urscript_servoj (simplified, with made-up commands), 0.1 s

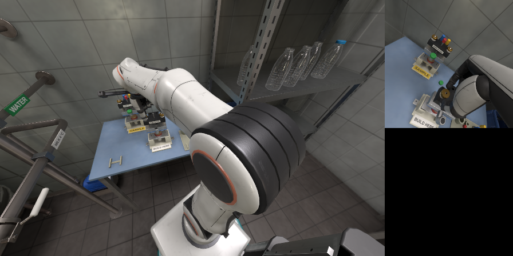R joints 2 -11 112 -32 53 15, 574 -48 1034, -1 -1 -100, 92 -39 0, 18, tips 21 39 176, 21 94 178, 9 62 106, -14 57 94, -31 55 84. Torso joints 391. Base. Camera 3 104 1461, 54 -46 -70, -65 -76 0
servoj([0.0373, -0.1850, 1.9492, -0.5559, 0.9231, 0.2641])
rq_move(222)
set_thumb([0.021, 0.039, 0.176])
set_index([0.021, 0.094, 0.178])
set_middle([0.009, 0.062, 0.106])
set_ring([-0.014, 0.057, 0.094])
set_little([-0.031, 0.055, 0.084])
set_torso([0.391])
set_base([0.000, 0.000, 0.0000])

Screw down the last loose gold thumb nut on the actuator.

servoj([0.0415, -0.1861, 1.9565, -0.5451, 0.9098, 0.2631])
rq_move(221)
set_index([0.022, 0.094, 0.178])
set_middle([0.008, 0.062, 0.105])
set_little([-0.030, 0.055, 0.085])
set_base([0.000, 0.000, 0.0002])
